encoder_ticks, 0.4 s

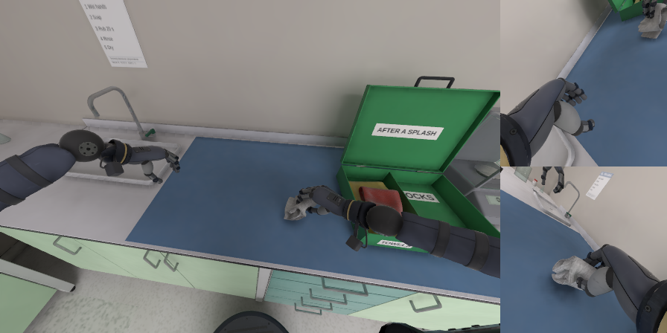R joints 0 81 -30 127 29 -7 36, 444 -228 981, 38 32 -87, 67 55 50, 14, tips 15 36 123, 21 65 125, 4 65 125, -13 61 122, -28 62 109. L joints 78 65 -76 105 95 -50 -13, 551 230 1075, 9 -11 -99, -65 75 -14, 45, tips 15 -17 124, 21 -77 125, 4 -77 126, -13 -78 122, -28 -80 109. Torso joints 761. Base. Head -6 43. Camera 133 -8 1478, 73 -7 -68, -10 -100 0
2043,2973,1707,3498,2379,1972,2460,14,15,36,123,21,65,125,4,65,125,-13,61,122,-28,62,109,2936,2789,1181,3239,3133,1479,1898,45,15,-17,124,21,-77,125,4,-77,126,-13,-78,122,-28,-80,109,761,0,0,2048,1983,2537

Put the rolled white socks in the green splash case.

2028,2978,1730,3505,2375,1963,2471,0,17,52,117,21,52,122,4,60,123,-12,60,122,-28,61,109,2935,2789,1180,3239,3133,1479,1898,46,15,-17,124,21,-77,125,4,-77,126,-13,-77,122,-28,-79,109,761,0,0,2048,1983,2537
